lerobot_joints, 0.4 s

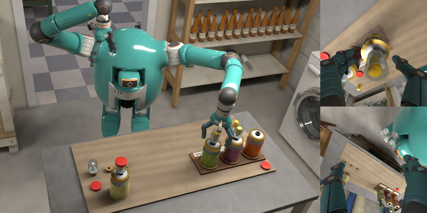R joints 131 60 -53 106 136 -115 -56, 283 -114 396, 0 0 -100, -85 53 0, 126, tips 0 -75 146, 12 74 147, -12 74 147. L joints 111 77 -91 73 -72 92 -89, 543 397 181, 0 -1 -100, -30 -95 0, 84, tips 0 51 145, 12 -50 147, -12 -50 146. Torso joints 461. Base. Camera 1677 14 1259, -77 8 -63, 3 99 10
{"right_j1.pos": 130.7, "right_j2.pos": 60.4, "right_j3.pos": -52.6, "right_j4.pos": 106.1, "right_j5.pos": 135.8, "right_j6.pos": -115.1, "right_j7.pos": -55.5, "right_grip.pos": 100, "right_thumb_x.pos": 0.0, "right_thumb_y.pos": -74.9, "right_thumb_z.pos": 145.6, "right_index_x.pos": 11.5, "right_index_y.pos": 73.6, "right_index_z.pos": 146.7, "right_middle_x.pos": -11.5, "right_middle_y.pos": 73.6, "right_middle_z.pos": 146.7, "left_j1.pos": 111.2, "left_j2.pos": 76.9, "left_j3.pos": -90.7, "left_j4.pos": 72.8, "left_j5.pos": -71.7, "left_j6.pos": 92.0, "left_j7.pos": -89.0, "left_grip.pos": 67, "left_thumb_x.pos": 0.0, "left_thumb_y.pos": 51.3, "left_thumb_z.pos": 145.0, "left_index_x.pos": 11.5, "left_index_y.pos": -49.6, "left_index_z.pos": 146.5, "left_middle_x.pos": -11.5, "left_middle_y.pos": -50.2, "left_middle_z.pos": 146.4, "t1.pos": 461.4, "forward.pos": 0.0, "left.pos": 0.0, "turn_left.pos": 0.0}

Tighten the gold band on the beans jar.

{"right_j1.pos": 130.5, "right_j2.pos": 60.4, "right_j3.pos": -52.6, "right_j4.pos": 106.1, "right_j5.pos": 135.7, "right_j6.pos": -115.0, "right_j7.pos": -55.6, "right_grip.pos": 100, "right_thumb_x.pos": 0.0, "right_thumb_y.pos": -74.9, "right_thumb_z.pos": 145.6, "right_index_x.pos": 11.5, "right_index_y.pos": 73.6, "right_index_z.pos": 146.7, "right_middle_x.pos": -11.5, "right_middle_y.pos": 73.6, "right_middle_z.pos": 146.7, "left_j1.pos": 111.7, "left_j2.pos": 76.7, "left_j3.pos": -93.1, "left_j4.pos": 73.8, "left_j5.pos": -70.8, "left_j6.pos": 89.9, "left_j7.pos": -88.6, "left_grip.pos": 52, "left_thumb_x.pos": 0.0, "left_thumb_y.pos": 40.3, "left_thumb_z.pos": 145.0, "left_index_x.pos": 11.5, "left_index_y.pos": -39.1, "left_index_z.pos": 146.5, "left_middle_x.pos": -11.5, "left_middle_y.pos": -39.3, "left_middle_z.pos": 146.4, "t1.pos": 461.8, "forward.pos": 0.0, "left.pos": -0.1, "turn_left.pos": 0.0}
